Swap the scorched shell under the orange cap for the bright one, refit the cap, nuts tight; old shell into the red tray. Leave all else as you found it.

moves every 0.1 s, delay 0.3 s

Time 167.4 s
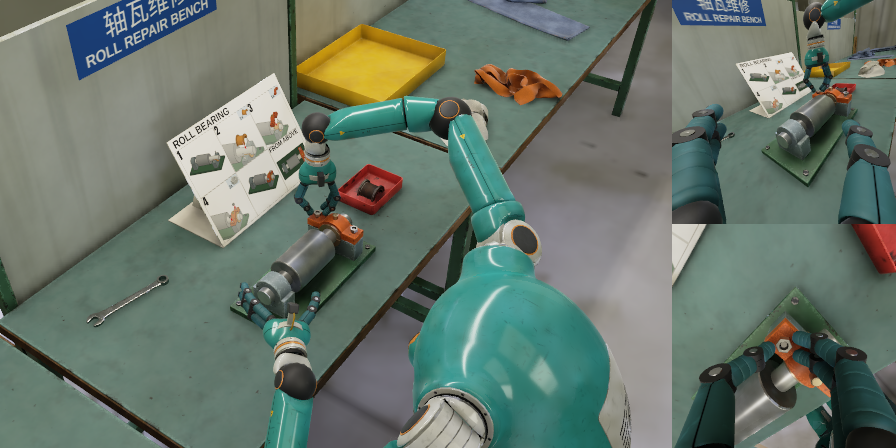C540 R494779604500600500589500546018t500482645i512517646m488517646e566707595 L478758509482507598596523516126t500575645i512426647m488426647e485787384

R500500500500440500500
R500500500500440500500
R500500500500440500500
R500501500500440500500
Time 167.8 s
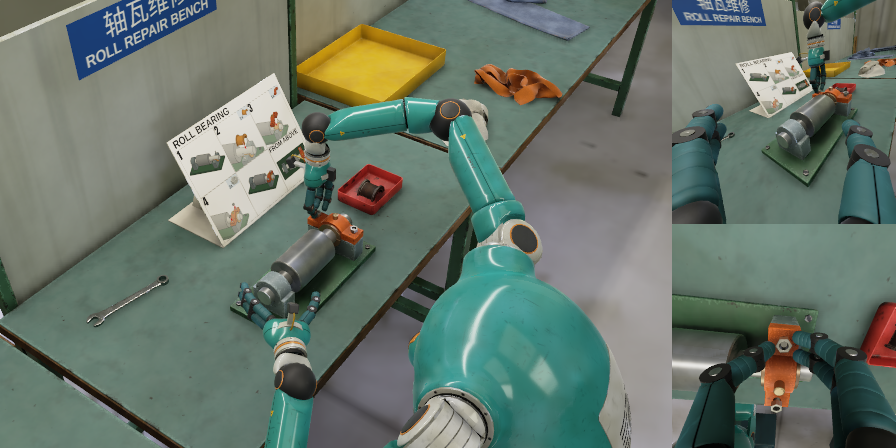C540 R494779604500600500520500598018t500482645i512517646m488517646e567708596 L478758509482507598596523516126t500575645i512426647m488426647e486787384

R500502500500441500500
R500503500500452500500e500506503
R500503500500466500500
R501503500500481500500
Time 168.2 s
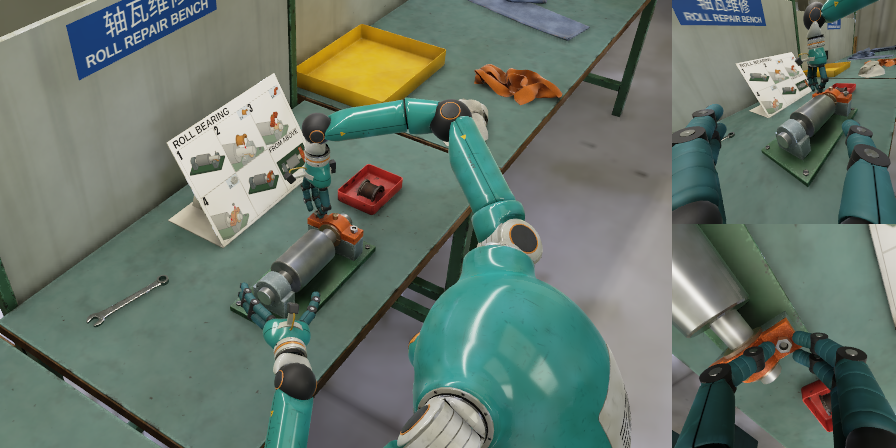C540 R494779604500600500437500577018t500482645i512517646m488517646e567709596 L478758509482507598596523516126t500575645i512426647m488426647e486787384

R500501499500493500500
R500500500
R500500500500500500500
R500500500t500502500i500498500m500498500
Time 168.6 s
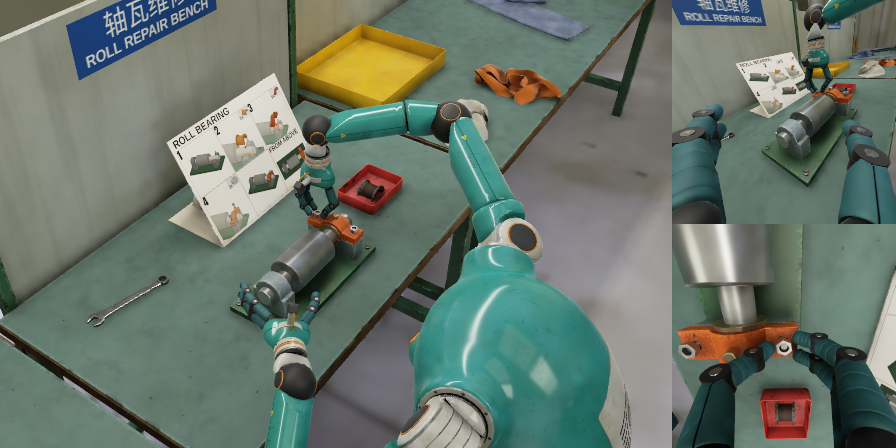C540 R494780603500600500415500553018t500482645i512517646m488517646e567710597 L478758509482507598596523516126t500575645i512426647m488426647e486787384

Rt500504500i500495500m500495500
R500500500500501500500t500504500
Rt500504500i500495500m500495500
Rt500499500i500495500m500495500
Ri500499500m500495500
Rt500502499i500499499m500499499
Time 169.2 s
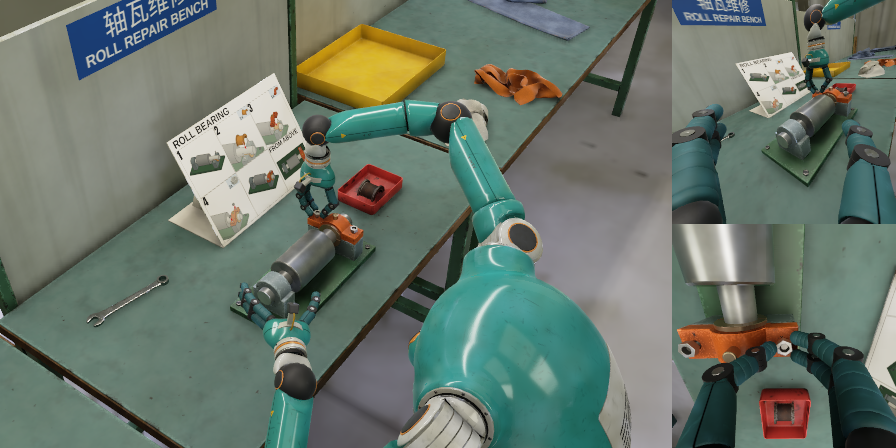C540 R494780603500600500415500553012t500484646i512513647m488513646e567710597 L478758509482507598596523516126t500575645i512426647m488426647e486787384

R500500500t500507498i500497499m500499499
Rt500510497i500495498m500497498
R500500500500506500500m500496498
R499500500500515500500i500495498m500495498
R499500500500531500500
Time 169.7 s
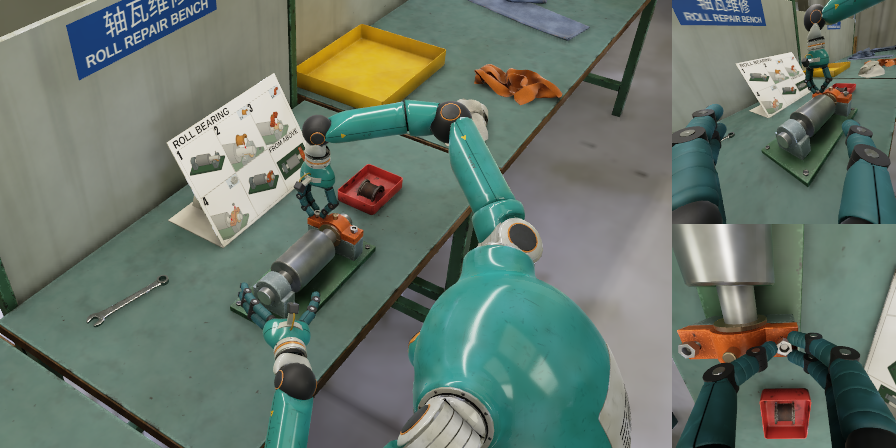C540 R494780603500600500415500553009t500485645i512512647m488511646e567710597 L478758509482507598596523516126t500575645i512426647m488426647e486787384

R499499501500547500500t500508497i500495498
R499499501500555500500m500495498
R500500501500556501500t500509497e500499500
R500500501501556501500i500495498
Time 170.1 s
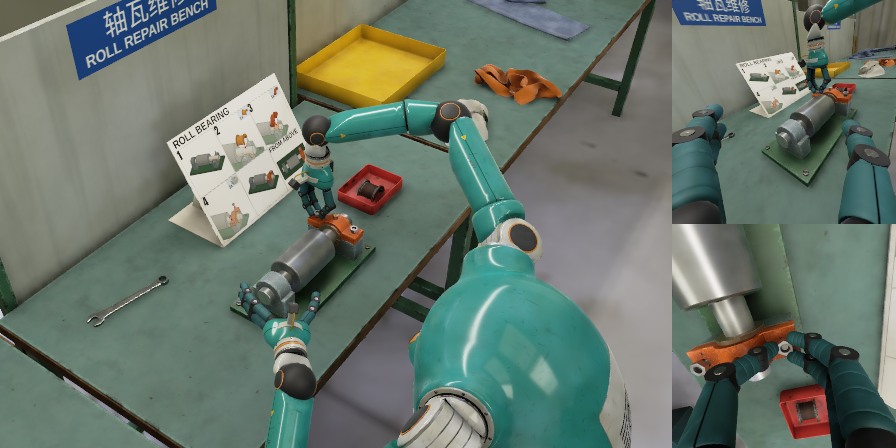C540 R494780603500600500446500584008t500486645i512511646m488511646e567709596 L478758509482507598596523516126t500575645i512426647m488426647e486787384

R500500501500557500500
R500499501500557500500
R500499501500557500500e500498499
R500500501500557500500
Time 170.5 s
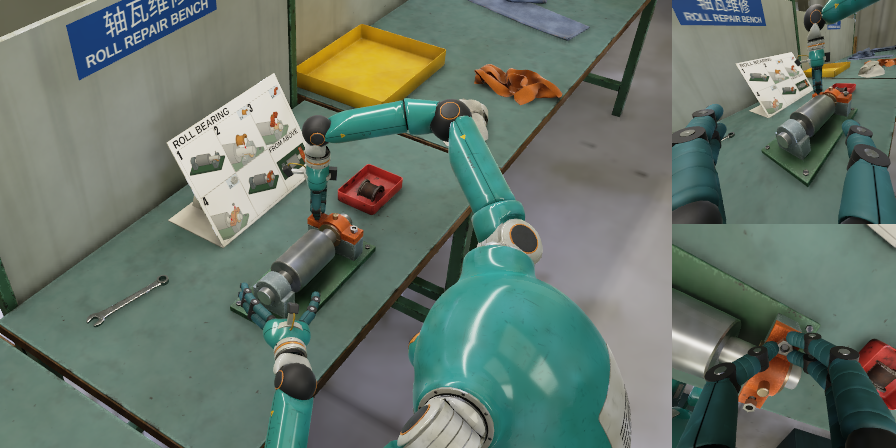C540 R494780603500600500526500597007t500486645i512511646m488510646e567708596 L478758509482507598596523516126t500575645i512426647m488426647e486787384

R501500501500557500500
R501499500500556500500
R501499500500556500500e501496498
R501500500500557500500
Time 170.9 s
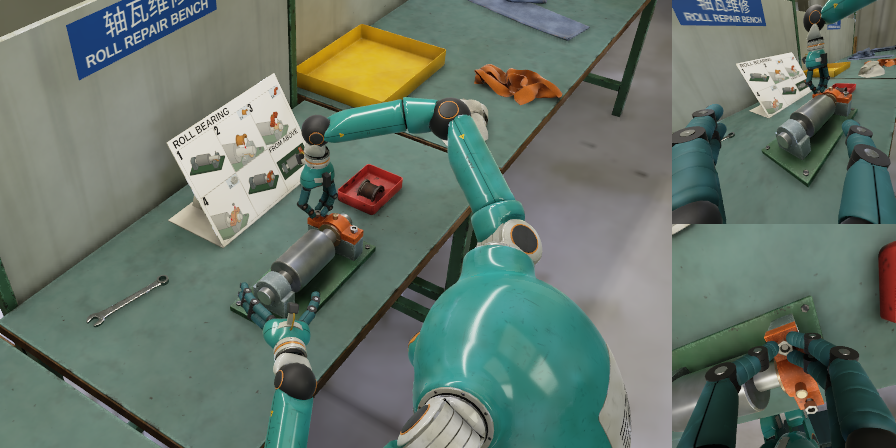C540 R494780604500600500590500544007t500486646i512511646m488510646e566706595 L478758509482507598596523516126t500575645i512426647m488426647e486787384

R501500500500557500500
R501499499500556500500e499496498
R501499499500556500500
R501499499500557500500
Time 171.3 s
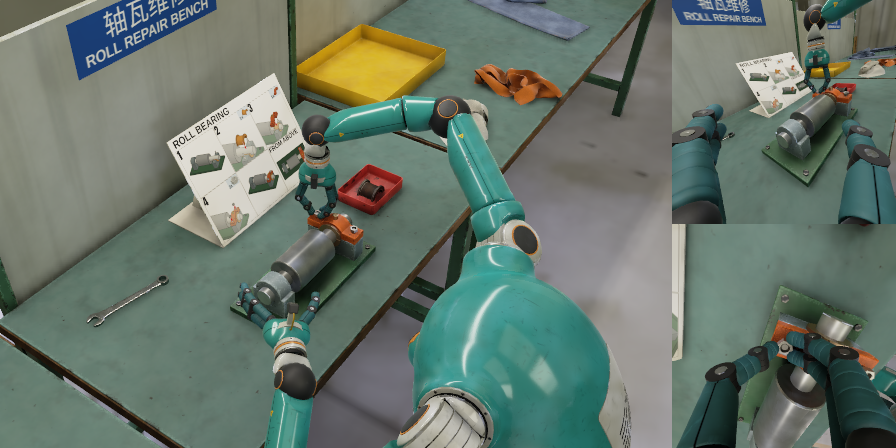C540 R494780604500600500593500462007t500486646i512511646m488510646e566704594 L478758509482507598596523516126t500575645i512426647m488426647e486787384

R500499499500556500500
R500499499499556500500e498496496
R500499499499557500500
R500499499500557500500
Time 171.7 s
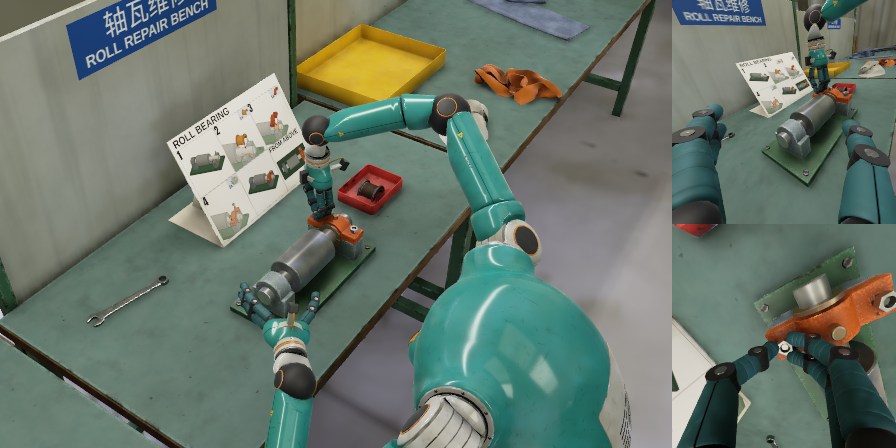C540 R494780604500600500534500406007t500486646i512511646m488510646e565702592 L478758509482507598596523516126t500575645i512426647m488426647e486787384

R500499498500556500500e499495497
R500499499500556500500e500500501
R499499499500555500500
R499499499500538500500
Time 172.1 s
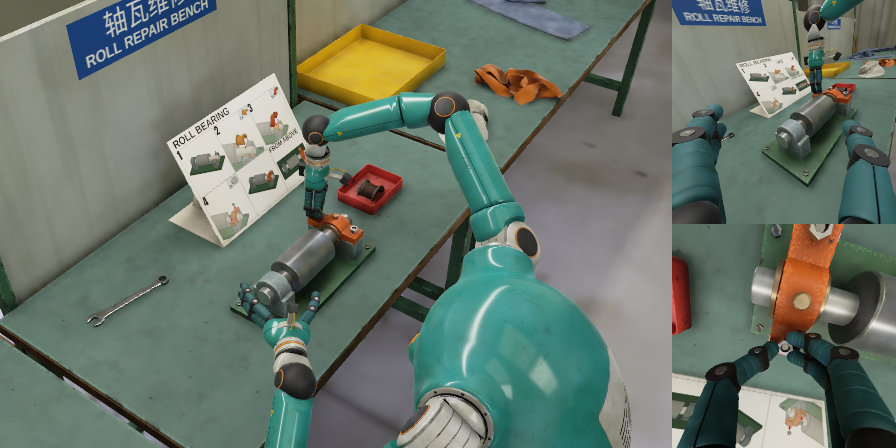C540 R494780604500600500453500412007t500486646i512511646m488510646e564700591 L478758509482507598596523516126t500575645i512426647m488426647e486787384

R499499499500516501500
hold
hold
R499498499t500508497i500496499m500496499
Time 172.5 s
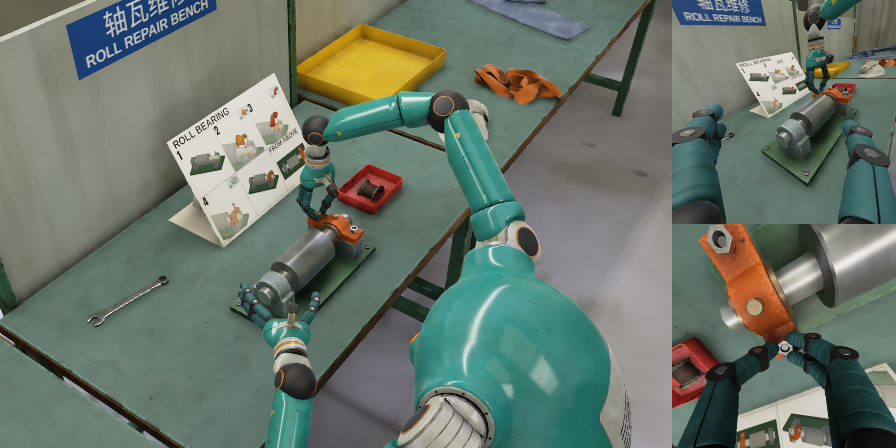C540 R494781604500600500413500450007t500486646i512511646m488510646e564699590 L478758509482507598596523516126t500575645i512426647m488426647e486787384

R499497499500498500500t500503499i500499500m500498500
R499496499500492500500t500499500i500501500m500501500
R499495499500483500500t500498500i500502500m500502500
R499496500500465500500t500497500i500503500m500503500
R500499500500449500500t500497500i500504500m500504500e505509507
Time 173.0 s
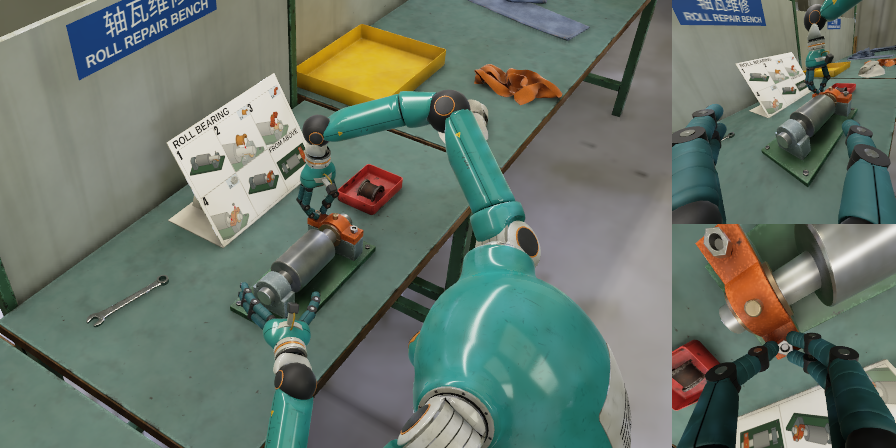C540 R494780604500600500414500449009t500485646i512511646m488511647e564699590 L478758509482507598596523516126t500575645i512426647m488426647e486787384

R501500501500441500500i500504500m500504500
R501501501500440500500m500504500
R500500500500440500500t500500499i500503500
R500500500500440499500
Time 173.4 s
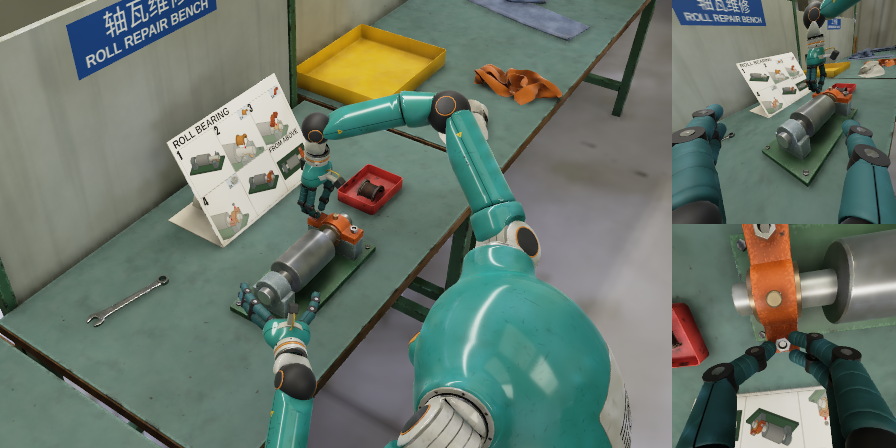C540 R494779603500600500456500410015t500482646i512514646m488514646e565702592 L478758509482507598596523516126t500575645i512426647m488426647e486787384

R500500500501440500500e501506504
R500500500500440500500
R500500500500440500500
R500500500500440500500
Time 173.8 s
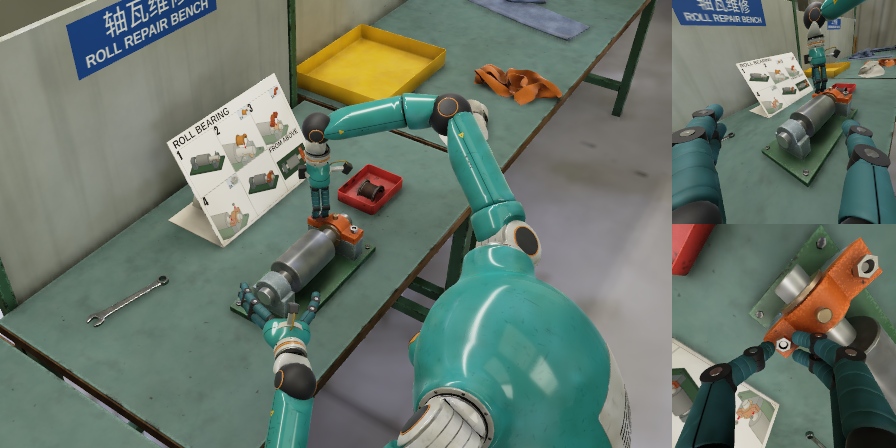C540 R494779604500600500543500410018t500481645i512517646m488517647e566704593 L478758509482507598596523516126t500575645i512426647m488426647e486787384

R500500500500440500500e502506504
R500500500500440500500
R500500500500440500500
R500500500500439500500
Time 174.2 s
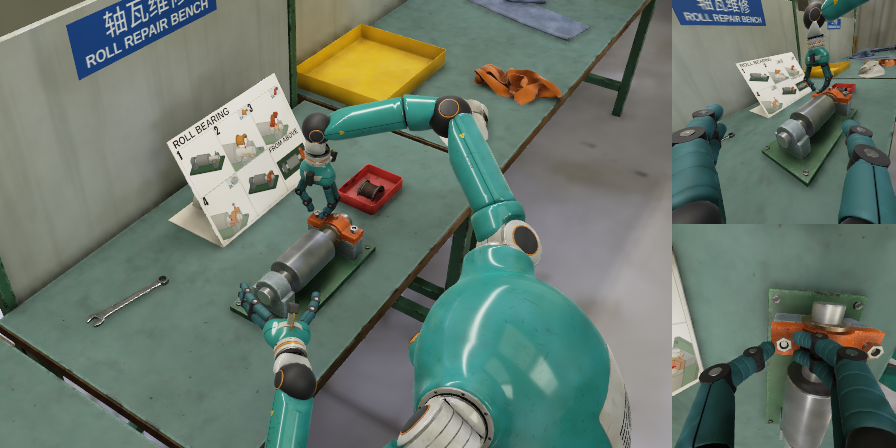C540 R494779603500600500597500477019t500481645i512518646m488517647e566706595 L478758509482507598596523516126t500575645i512426647m488426647e486787384

R500500500500440500500e501506503
R500500500500440500500
R500500500500440500500
R500500500500440500500
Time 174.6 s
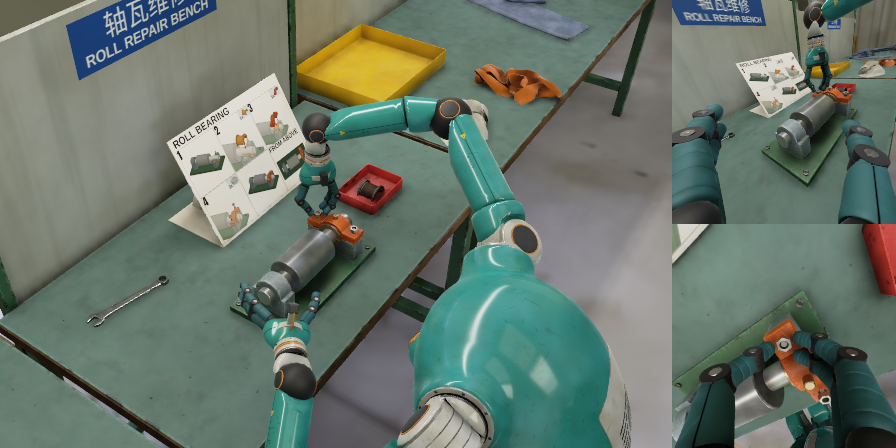C540 R494779604500600500579500562019t500481645i512518646m488517647e567708596 L478758509482507598596523516126t500575645i512426647m488426647e486787384

R500501500500440500500
R500500500500440500500e501505503
R500501500500440500500
R500502501500442500500
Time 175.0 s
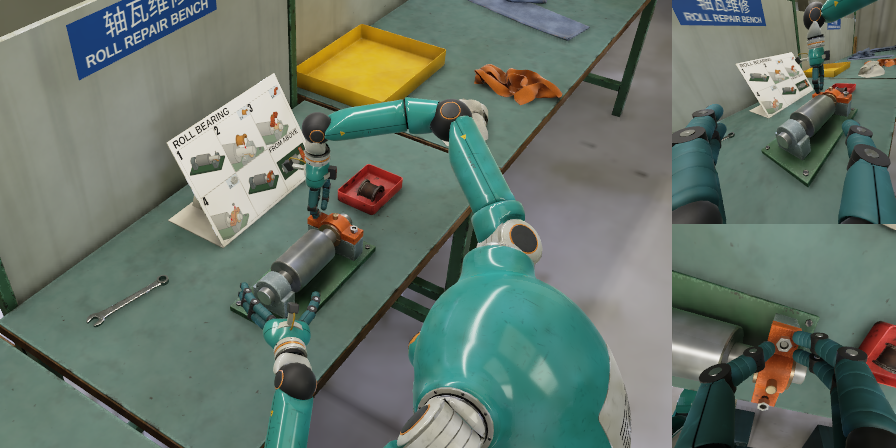C540 R494779604500600500502500600019t500481645i512518646m488517647e567709596 L478758509482507598596523516126t500575645i512426647m488426647e485787384

R500503500500454500500
R500503499500468500500
R500503500500484500500
R500501500
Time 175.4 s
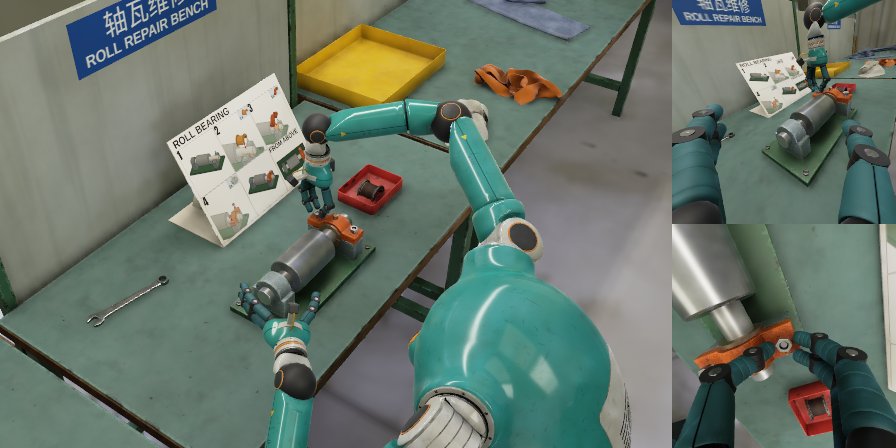C540 R494779604500600500425500567019t500481645i512518646m488517647e567710597 L478758509482507598596523516126t500575645i512426647m488426647e486787384

R500500500
hold
Rt500504500i500496500m500496500
Rm500495500
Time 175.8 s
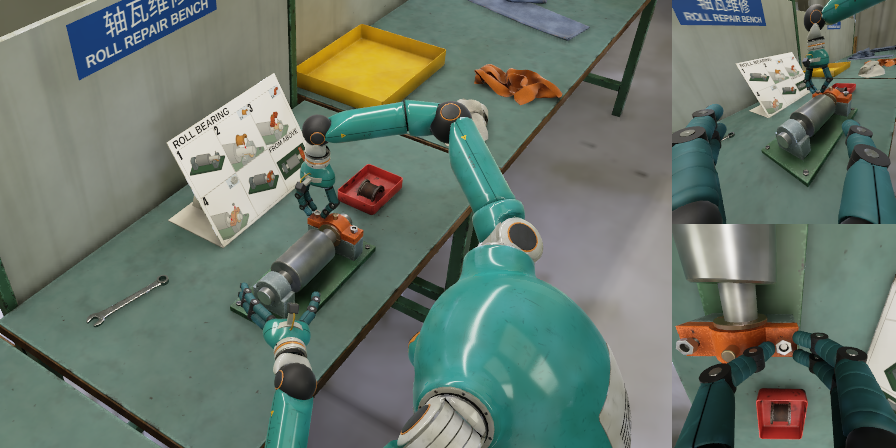C540 R494780604500600500413500550019t500481645i512518646m488517647e567710597 L478758509482507598596523516126t500575645i512426647m488426647e486787384

Rt500504500i500496500
Rt500499500i500495500m500495500
Rm500495500
Ri500495500m500495500
Rt500502499i500499499m500499499
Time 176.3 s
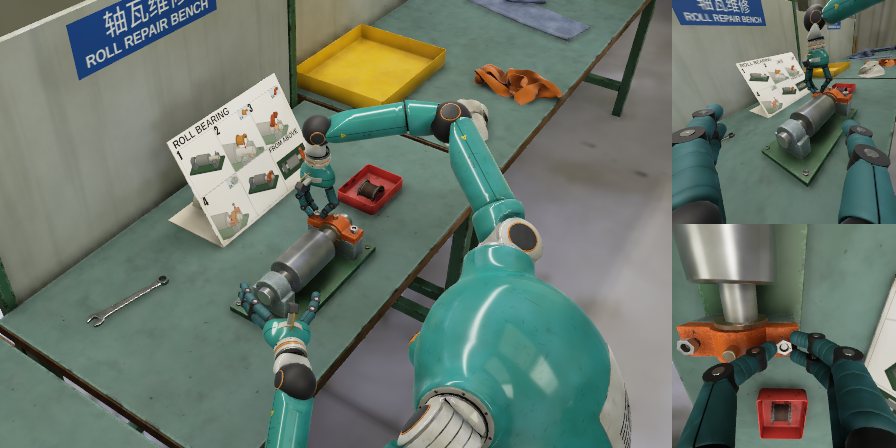C540 R494780603500600500413500550012t500484646i512514646m488513647e567710597 L478758509482507598596523516126t500575645i512426647m488426647e486787384

Rt500506498i500498498m500498498
R501500500500501500500t500509497i500496498m500495497
R500500500500508500500t500509497i500494498
R500500500500518500500m500494498
R500500500500535500500e500501500
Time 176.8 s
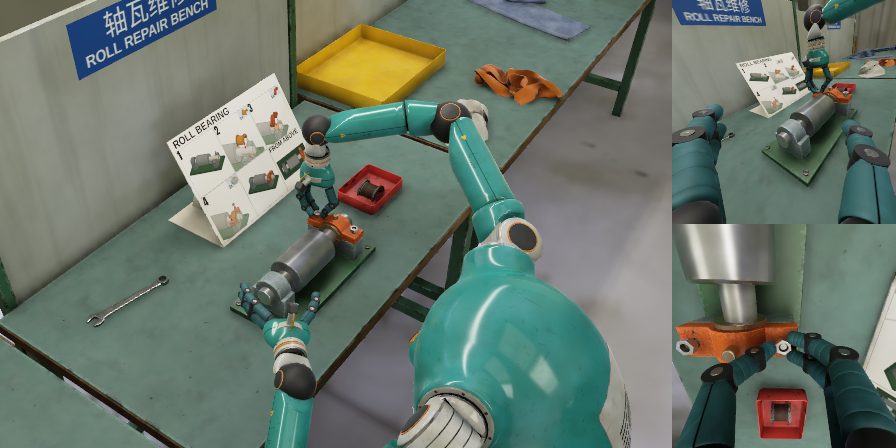C540 R494780604500600500413500550009t500484645i512511646m488510646e567710597 L478758509482507598596523516126t500575645i512426647m488426647e486787384

R500500500500549500500
R500499500500555500500
R500500500500557500500
R500500500500557500500e498500500
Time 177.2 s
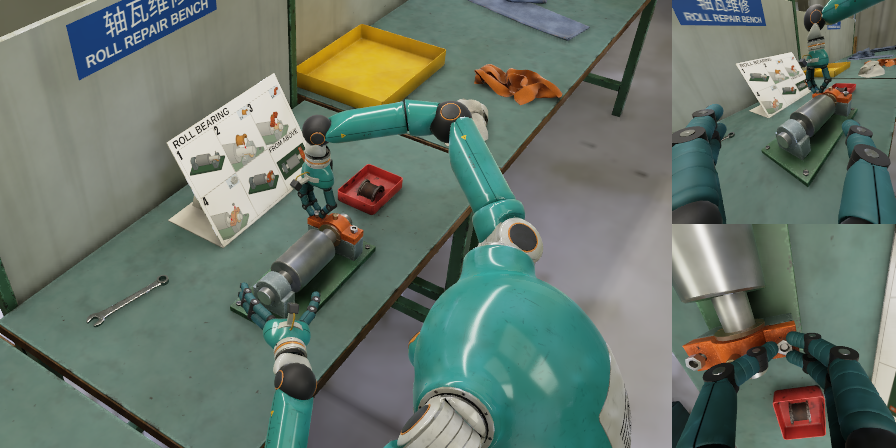C540 R494780603500600500438500579007t500485645i512510646m488509646e567710597 L478758509482507598596523516126t500575645i512426647m488426647e485787384

R500500500500557500500
R500500501500557500500
R500500500501557500500
R500500500501557500500
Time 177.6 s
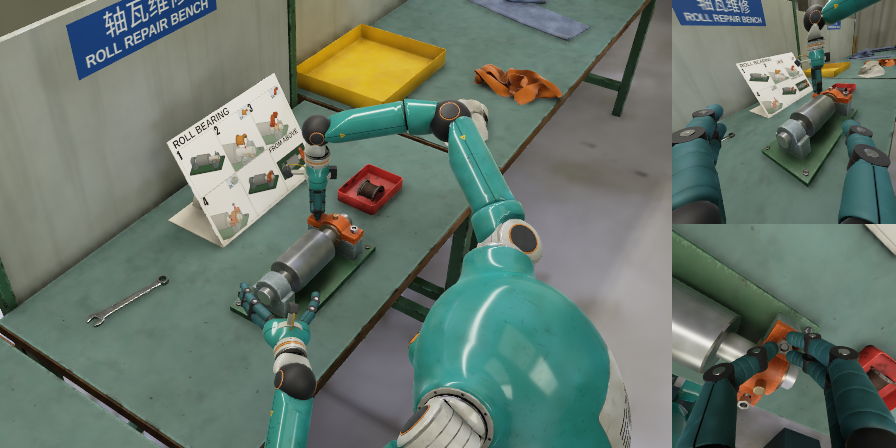C540 R494780603500600500518500598007t500485645i512511646m488509646e567709596 L478758509482507598596523516126t500575645i512426647m488426647e486787384

R500499500500557500500
R500499500500557501500e501499500
R500500500500556501500
R501500500500556500500
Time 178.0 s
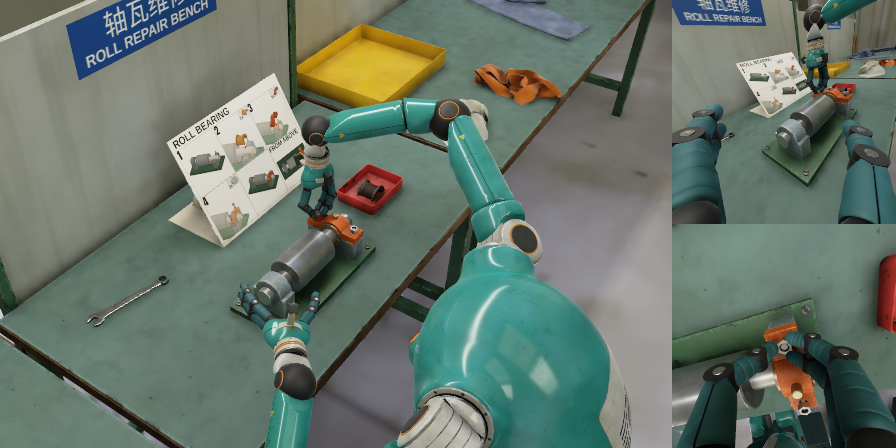C540 R494780604500600500586499551007t500485645i512510646m488509646e566707595 L478758509482507598596523516126t500575645i512426647m488426647e486787384

R500500500500557500500
R500500500500557500500
R500500500500557500500e499497498
R500500500500558500500
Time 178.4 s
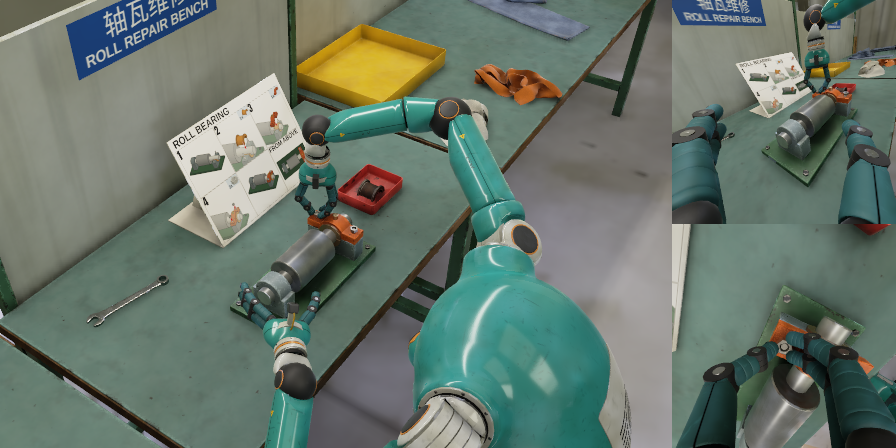C540 R494780604500600500596500471007t500485645i512510646m488509646e566705594 L478758509482507598596523516126t500575645i512426647m488426647e486787384

R500500500500557500500
R500499499500557500500
R500499499500557500500e500496497
R500500500500557501500
